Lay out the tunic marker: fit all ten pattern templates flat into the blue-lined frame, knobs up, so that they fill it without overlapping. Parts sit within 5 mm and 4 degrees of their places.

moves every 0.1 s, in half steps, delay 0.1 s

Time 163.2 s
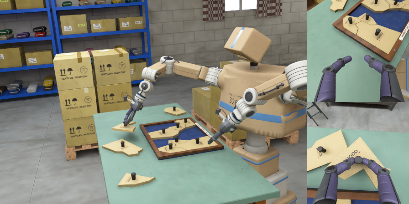C516 R451646671444582488479500598012t500486646i500515646e515576725 L557644586446575537558502581031t500524646i500477647e628561525

R582498452500538498500e491458396 L535484403497464495500e577520465
R584500450500538498500e506442376 L535484401499462496500e577512475
R584498450502538498500e520438367 L536484399499462496500e576514481
R581498454502538498500e534446368 L535486401499464496500e569522484
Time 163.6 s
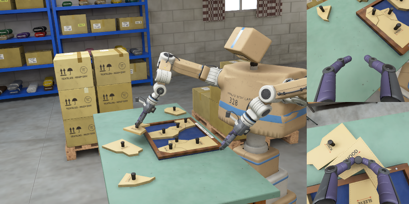C516 R469646660443582503506501600012t500486646i500515646e514567706 L564641564440577521534501594031t500524646i500477647e646565517

R581496454500538498500e548452369 L533484401499462496500
R581498456500538498500e558462379 L533484403499462496500
R579500455500538500500e563474386 L533482403499462496500e548524494
R572506458500534500500e555492403 L530482404499464496500
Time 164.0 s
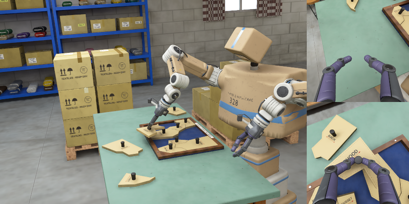C516 R486646650446582519533500594012t500486646i500515646e524556678 L572639542439579504507500600031t500524646i500477647e662569515

R567516461498530498500e550506417 L531484400499462496500
R548528475498524498500e532522437 L531484402499462496500
R530536486500516500500 L530482404499462496500
R516532493 L527482410499464496500
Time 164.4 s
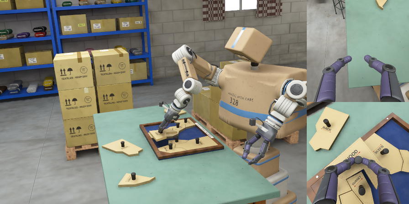C516 R500649643452582531553500585012t500486646i500515646e534556661 L579636520442580489480499598031t500524646i500477647e671574515

R506520499 L525484419501468496500
R501508504 L519486441500476498500
L512490462498484500500
L506494483
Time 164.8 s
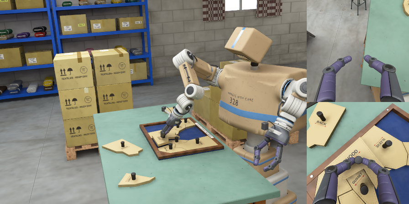C516 R502655641452582533556500583012t500486646i500515646e534560657 L584634503447582477459499591031t500524646i500477647e674575515

L503496496
hold
hold
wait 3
R499498506 L499494506
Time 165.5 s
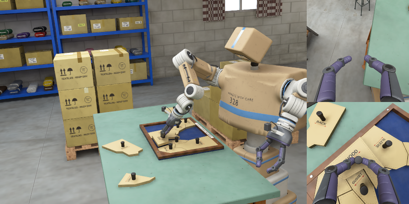C516 R502655642452582532556500583012t500486646i500515646e534560657 L585633500448582475456500590031t500524646i500477647e674576515

R497498505
L499496506
hold
hold
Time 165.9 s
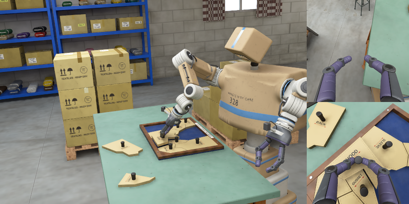C516 R501655642452582532556500583012t500486646i500515646e534560658 L584633501448582475456500590031t500524646i500477647e674575515

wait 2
R502498502500500498500
R500498502
R500500502500500498500
R500502502500500498500
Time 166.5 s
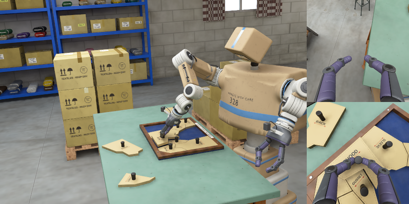C516 R501655642453582533556498583012t500486646i500515646e533561658 L584633501448582475456500590031t500524646i500477647e674575515

R502502502
R502504502
R502506502
R501508504
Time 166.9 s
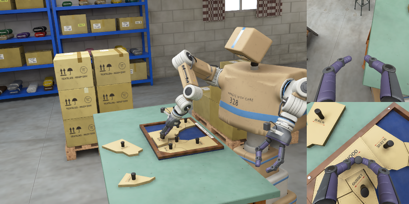C516 R501657642454582533556498583012t500486646i500515646e533561657 L584633501448582475456500590031t500524646i500477647e674575515

R501508504
R500508502
R500506502
R502504502
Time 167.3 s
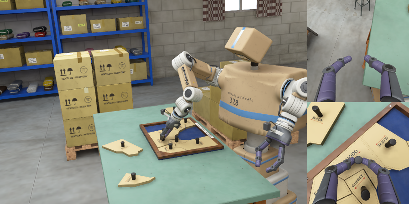C516 R501659642454582533556498583012t500486646i500515646e533563657 L584633501448582475456500590031t500524646i500477647e674575515

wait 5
Rt500505498i500492497
Rt500501500i500498500
Rt500498500i500502500
Rt500496500i500504500
Rt500493500i500506500
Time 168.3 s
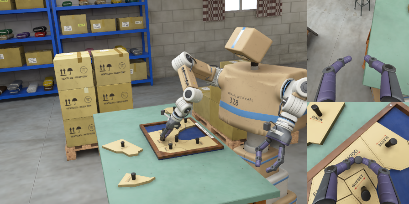C516 R501659642454582533556498583015t500485646i500516647e533564656 L584633501448582475456500590031t500524646i500477647e674575515

Rt500492500i500508500
Ri500505500
hold
R499494504
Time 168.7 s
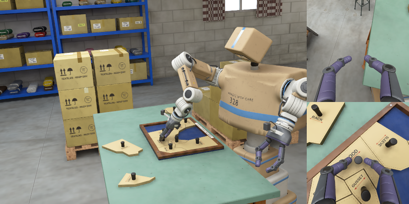C516 R501659642454582533556498583030t500476646i500523646e533564656 L584633501448582475456500590031t500524646i500477647e674575515

R499486504
R502474502
R502462502
R495456503
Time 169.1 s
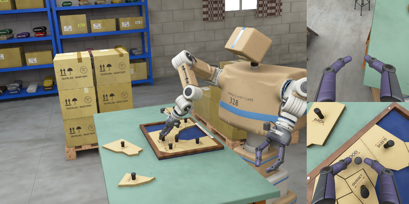C516 R501656642454582533556498583031t500476646i500523646e533562657 L584633501448582475456500590031t500524646i500477647e674575515

R482464500500496500500
R462478498500490500500
R434488494500482500500 L500496502
R412496492500476502500
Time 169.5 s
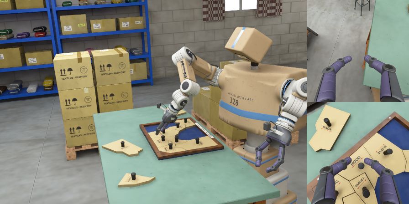C516 R495650641452583530551498586031t500476646i500523646e533558660 L585633500448582475456500590031t500524646i500477647e674575515

R402498492498474502500e469520522
R398496491498472502500e459532530
R394498490497470504500e455542531
R396498490497470504500e457546532
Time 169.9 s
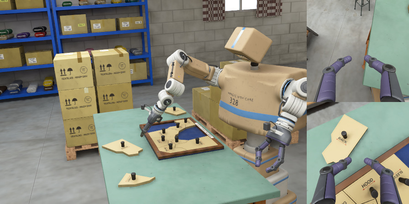C516 R470650637447583519531499595031t500476646i500523646e524564667 L584633500448582475456500590031t500524646i500477647e674575515

R404498492498472502500e460552526
R417498495500478502500e472550519
R439498497499484504500e481540510
R462498498497488504500e487528505
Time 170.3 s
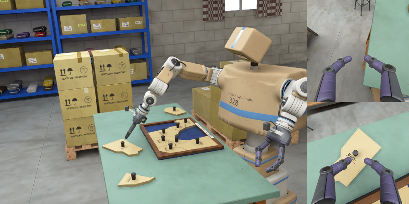C516 R453649635444582510517499599031t500476646i500523646e519571671 L584633500448582475456500590031t500524646i500477647e674575515

R484498501e494514501
Re498506498
hold
R502498502500500500500
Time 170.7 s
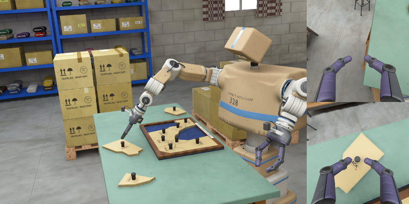C516 R450649635443582507513500599031t500476646i500523646e517574673 L584633500448582475456500590031t500524646i500477647e674575515

hold
hold
R501498504
R499500504e496516497
R497508504
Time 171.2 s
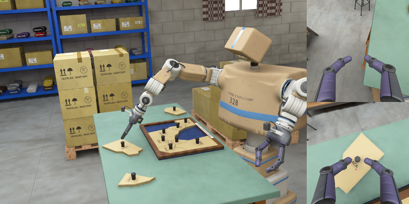C516 R449650635443582508513500599031t500476646i500523646e517574672 L584633500448582475456500590031t500524646i500477647e674575515

R495520505
R495536505e493536494
R495546503t500505500i500495500e493544494
R497540504e495538493
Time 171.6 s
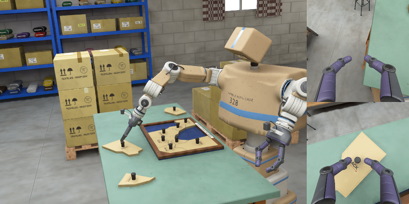C516 R448654635443582508513500599031t500476646i500523646e516579672 L584633500448582475456500590031t500524646i500477647e674575515

R500526502
R501510504t500505500i500495500
Ri500495500
R501498504t500505500i500495500
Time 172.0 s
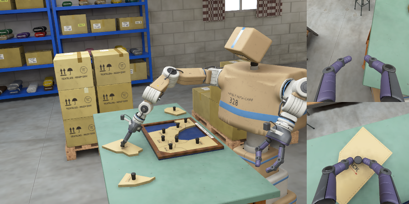C516 R448661635443582508513500599018t500483646i500517646e515584672 L584633500448582475456500590031t500524646i500477647e674575515

Rt500505500i500495500
Rt500501499i500498499
Rt500504498i500493497
Rt500507497i500488495
hold
R502496502t500508497
R503488505i500488496 L505500497500494500500
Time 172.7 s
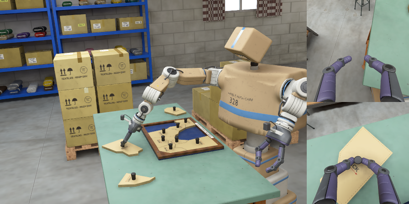C516 R447661635443582508513500599012t500485646i500514646e515584672 L584633500448582475456500590031t500524646i500477647e674575515

R503478505 L506504489500486500500
R508462500500494500500t500508497i500488495 L512506480500476500500
R516450491500488500500 L516508473500470500500
R528446481500478500500 L519510467500466500500
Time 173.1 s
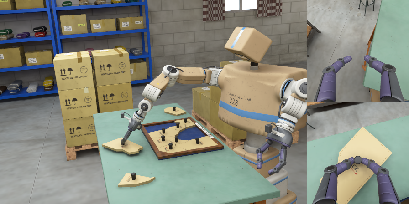C516 R448657635443582507511500599012t500485646i500514646e515581673 L586634497451582470447499585031t500524646i500477647e673575515

R538450473500470500500 L520512463498462500500
R543462468500466500500 L518510463498460500500e469482500
R544474466500464500500 L518510463500460500500
R544486466500464498500 L518510463500462500500
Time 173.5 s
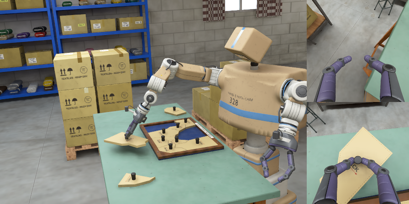C516 R456647628443582493488499599012t500485646i500514646e515572681 L590638488463582456424499565031t500524646i500477647e668573514

R544492466500464498500 L520512463498462500500
R544496464498462500500 L520512463498460500500
R544498466498462500500 L518512463500460500500
R544498466500464500500 L518510461500462500500
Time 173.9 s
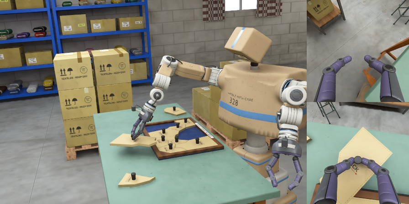C516 R466646619447582478461499592012t500485646i500514646e514570685 L595641479477582448408499540031t500524646i500477647e661572514

R544496464500464498500 L518510461498462500500
R544496464500462498500 L518510461498462498500
R544496466498462500500 L518510463500462500500
R542496466498464500500 L518510463500462500500
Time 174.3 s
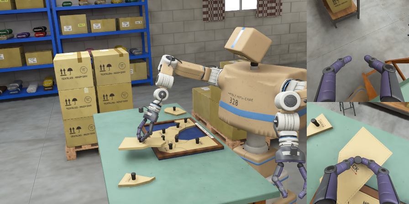C516 R475646611455582465437499578012t500485646i500514646e514570687 L599644470493582443401500512031t500524646i500477647e653572514

R542496466500464500500 L518512461498462500500
R542498464500462500500 L518512461498460500500
R542498466498464498500 L518510463498462500500
R542496466498464498500 L516508464500466500500
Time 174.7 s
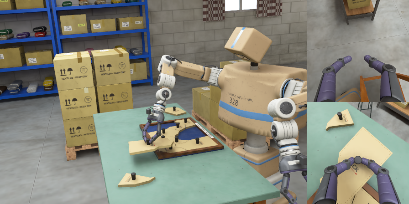C516 R483646603465582455420499560012t500485646i500514646e514570687 L602647461508582444401500486031t500524646i500477647e645573515

R542496466500462500500 L515508468500470500500
R542496466500462500500 L513504478498476500500
R540496464498464500500 L509500488498484500500
R540496464498464500500 L505498497
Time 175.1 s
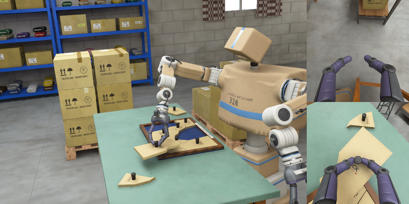C516 R494646594481582446406499533012t500485646i500514646e514571684 L606650454521582447407500463031t500524646i500477647e634577516

R542496464500464500500
R542496464500464500500
R540496464498464500500 L502496502
R540496464498464500500
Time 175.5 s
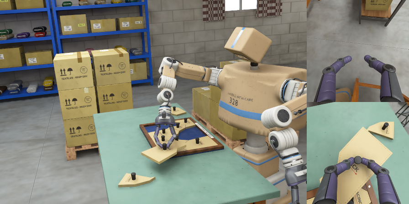C516 R503646585496582443400499506012t500485646i500514646e516572677 L606650453522582447408500461031t500524646i500477647e634577516

R540496464500464500500
R540496467500466500500
R535496471498468500500
R525496479498476500500
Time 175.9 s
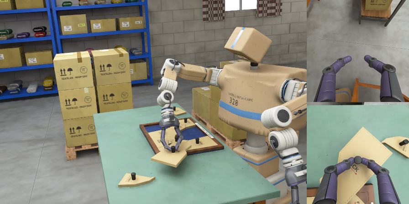C516 R511646577509582444401500483012t500485646i500514646e518573671 L606650453522582447408500462031t500524646i500477647e634577516

R517496489500486500500
R509496498500494500500
hold
hold
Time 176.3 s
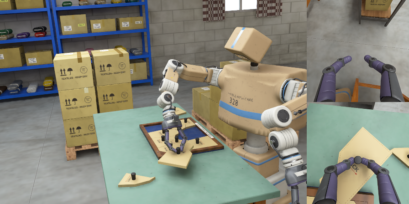C516 R515646574517582445404500470012t500485646i500514646e521574666 L606650453522582447408500462031t500524646i500477647e634577516

hold
hold
L504496503
hold
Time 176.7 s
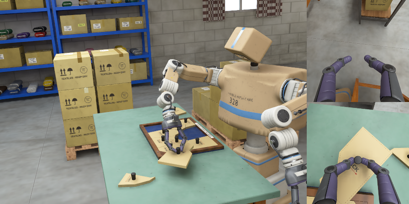C516 R515646574517582445404500471012t500485646i500514646e520574666 L606650453522582447408500462031t500524646i500477647e634577516

hold
L503496505
R502496502
hold
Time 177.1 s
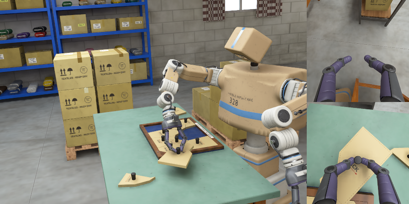C516 R515646574517582445404500471012t500485646i500514646e520574667 L606650453522582447408500462031t500524646i500477647e634577516

B500500498
B500499491
B500497480
B499496469
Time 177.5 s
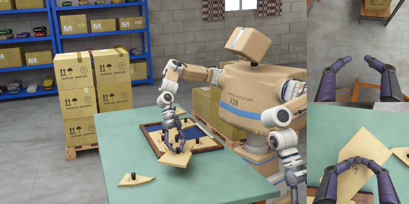C516 R514646575516582445404500472012t500485646i500514646e521574668 L604650453521582447407500462031t500524646i500477647e633577516

B499495459
B499494451
B498493442
B498492436
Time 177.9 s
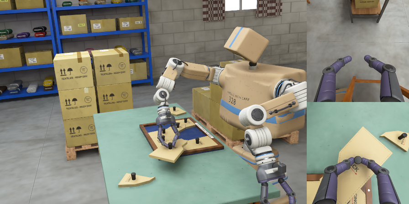C516 R505646591509582444401500483012t500485646i500514646e523574682 L580650460515582445403500474031t500524646i500477647e616577519

B498491429
L502496504 B498490425
B497490423
B497490422
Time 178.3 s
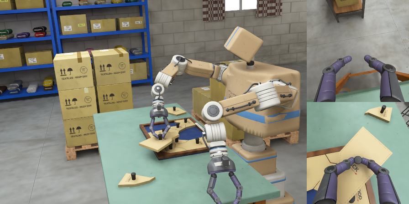C516 R495646621497582443400500504012t500485646i500514646e532574707 L541650477503582443400500495031t500524646i500477647e589577527

B498490421
B498490420
B497490426
B498491430
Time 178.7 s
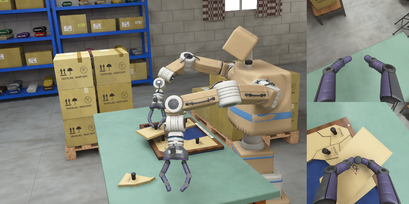C516 R492646657484582445404500528012t500485646i500514646e547574731 L502650506490582444402500518031t500524646i500477647e560577544

B498492435
B498493441
B498494451
B499495461
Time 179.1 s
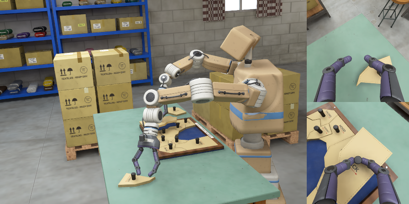C516 R496646689472582450412500548012t500485646i500514646e568574751 L474650540478582447408500539031t500524646i500477647e537577566

B500496471
B500497480
B500499490
hold
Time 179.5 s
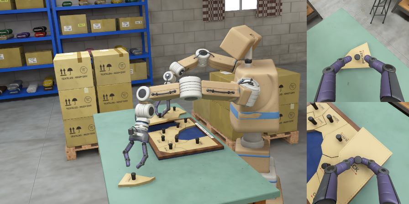C516 R499646701469582452416500554012t500485646i500514646e574574756 L466650553474582449411500546031t500524646i500477647e532577572

hold
hold
hold
R503504498
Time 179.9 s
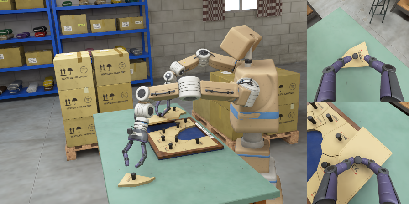C516 R499646701468582452416500555012t500485646i500514646e574574756 L465650554474582449411500546031t500524646i500477647e531577573

R502514493498498501500
R501528492
R501536494498498501500
R503530498500498503500
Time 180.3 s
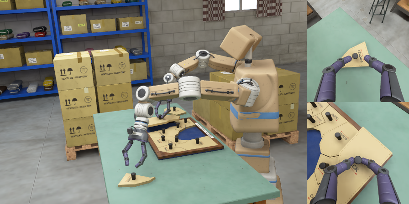C516 R499650700469582452416500554012t500485646i500514646e573576755 L465650554474582449411500546031t500524646i500477647e532577573

R503518500
hold
R504498502
hold
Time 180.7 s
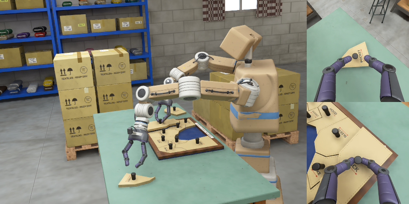C516 R499655699468581451415499553012t500485646i500514646e573578754 L465650554474582449411500546031t500524646i500477647e532577573

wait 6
R504496502
hold
hold
hold
R504496505
R504498505499500498500
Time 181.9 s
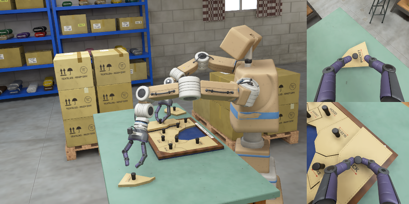C516 R499655699468581451415499553012t500485646i500514646e573578755 L465650554474582449411500546031t500524646i500477647e532577573

R505502503
R504504502
R504506502
R503506500
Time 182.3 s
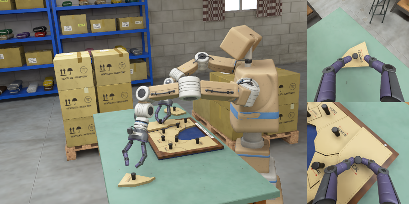C516 R499656700469581451415500553012t500485646i500514646e573579755 L465650554474582449411500546031t500524646i500477647e532577573

R503508500
R504508502
R504506502
R504504502
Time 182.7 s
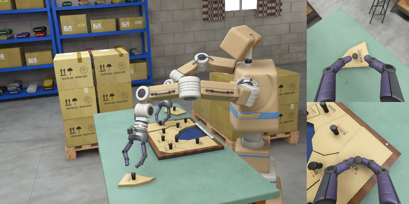C516 R499658700469581451415500553012t500485646i500514646e572580755 L465650554474582449411500546031t500524646i500477647e532577573

hold
hold
hold
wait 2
Rt500506497i500492497 L506496495500490500500
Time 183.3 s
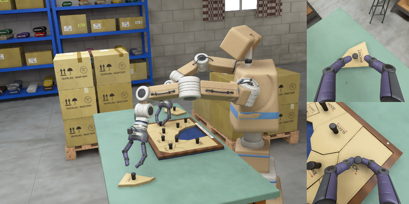C516 R499659700469581451415500553012t500485646i500514646e572581755 L465650554474582449411500546031t500524646i500477647e532577573

Rt500502499i500498499 L506496488498480501500
Rt500499500i500501500 L504506486498476501500
Rt500497500i500503500 L504518489500478500500
Rt500495500i500505500 L505532493500488500500
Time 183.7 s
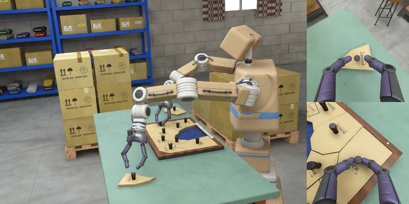C516 R499659700469581451415500553016t500483646i500516646e572581755 L465652551482582446405500532031t500524646i500477647e528581580

R503494500t500491500i500509500 L506542498t500494500i500505500
R503486500t500494500i500507500 L507538499
R504478502i500504500 L506524501t500494500i500505500
R504466502 L504508502t500494500i500505500
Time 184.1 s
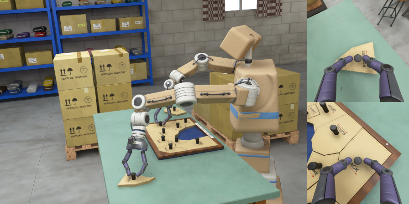C516 R499657699469581451415500553031t500476646i500523646e572579755 L466660550483582445405500531021t500518646i500481647e527586580

R504458502 Lt500494500i500505500
R504462502 Lt500494500i500505500
R504472502 Lt500498499i500502499
R503486500 Lt500496498i500507497
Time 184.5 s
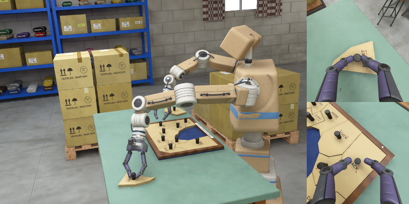C516 R499650700469581451415500553031t500476646i500523646e574575755 L466661550482582445405500531014t500514647i500483647e527586580

Lt500493496i500512495
L506496501i500512495
Lt500492497i500512496
R505496503 L506494501i500512496
R508496514500506500500 L504486502t500492497
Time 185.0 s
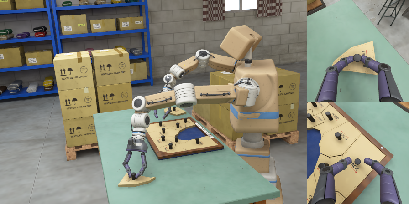C516 R499650700469581451415500553031t500476646i500523646e574575755 L466661550483582445405500531012t500513646i500485646e527586580

R513498526500512500500 L504476502i500513495
R522498544500522500500 L505462503500504500500
R527496560500530500500 L507450502500510500500
R532496566500534500500 L511446504500518500500
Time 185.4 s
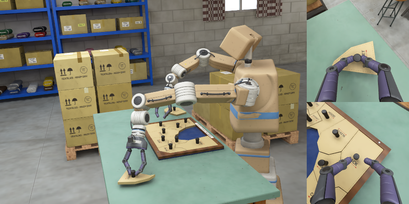C516 R502649707463581455423500563031t500476646i500523646e578572764 L465655551481582446405500533012t500513646i500485646e529581578

R533498571500536500500e534488549 L512448506500524500500
R532498572500536500500e535486544 L511460507500528500500
R533498574500538500500 L511474507500528500500
R530498570500536500500 L512486511500528500500
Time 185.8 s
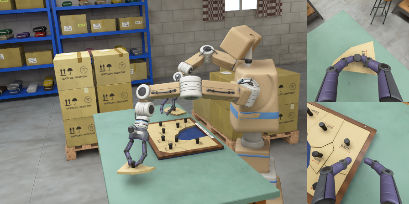C516 R508649722452581466442500582031t500476646i500523646e587569775 L467646552472582450413500549012t500513646i500485646e535575567

R532498572500536497500 L513492513500530500500
R532498572500536497500 L515496516500530500500
R532498572502538499500 L516496518500530500500
R530498570500538500500 L516496520500528500500
